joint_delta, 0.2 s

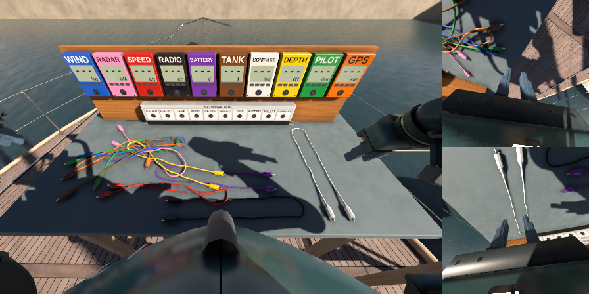R joints 96 88 -83 136 -95 86 -133, 362 -333 147, 35 0 -94, 0 100 -1, 31. L joints 124 89 -115 90 -93 85 -164, 425 567 141, 25 7 -97, -26 97 0, 20. Torso joints 361. Base. Head 0 46. Camera 110 -1 440, 70 0 -72, 0 -100 0

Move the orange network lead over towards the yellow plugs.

R500500500500500500501500 L500500500499500500500500 B500471500
